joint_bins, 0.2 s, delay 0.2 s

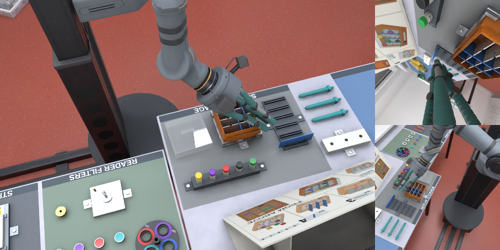R joints 7 91 64 108 -64 -55 114, 370 -453 90, 68 -33 -66, -59 28 -75, 14. Torso joints 778. Camera 88 -939 924, 8 54 -84, 97 -24 -6

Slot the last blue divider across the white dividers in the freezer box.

156 91 136 100 98 114 153 28 128
